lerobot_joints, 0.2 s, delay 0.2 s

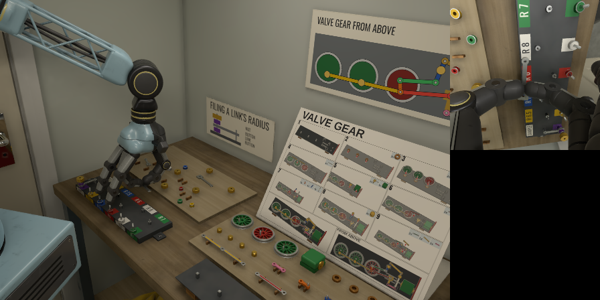R joints -48 66 -66 117 -106 -65 -22, 612 7 69, -8 6 -99, -79 61 10, 0, tips 0 -13 158, 30 100 173, 0 9 160, -30 100 174. Torso joints 598. Base. Camera -212 -430 612, 87 23 -44, 26 -97 1
{"j1.pos": -47.8, "j2.pos": 66.2, "j3.pos": -66.1, "j4.pos": 117.0, "j5.pos": -105.6, "j6.pos": -64.6, "j7.pos": -21.7, "grip.pos": 0, "thumb_x.pos": 0.0, "thumb_y.pos": -13.2, "thumb_z.pos": 158.4, "index_x.pos": 30.3, "index_y.pos": 100.0, "index_z.pos": 173.4, "middle_x.pos": 0.0, "middle_y.pos": 8.8, "middle_z.pos": 160.3, "ring_x.pos": -30.3, "ring_y.pos": 100.4, "ring_z.pos": 173.6, "t1.pos": 598.0, "forward.pos": 0.0, "left.pos": 0.0, "turn_left.pos": 0.0}

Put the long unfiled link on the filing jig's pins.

{"j1.pos": -51.8, "j2.pos": 63.7, "j3.pos": -63.4, "j4.pos": 116.4, "j5.pos": -112.4, "j6.pos": -60.6, "j7.pos": -52.8, "grip.pos": 0, "thumb_x.pos": 0.0, "thumb_y.pos": -10.8, "thumb_z.pos": 156.6, "index_x.pos": 30.3, "index_y.pos": 100.1, "index_z.pos": 173.3, "middle_x.pos": 0.0, "middle_y.pos": 3.1, "middle_z.pos": 157.3, "ring_x.pos": -30.3, "ring_y.pos": 100.0, "ring_z.pos": 173.8, "t1.pos": 597.4, "forward.pos": 0.0, "left.pos": 0.0, "turn_left.pos": 0.0}
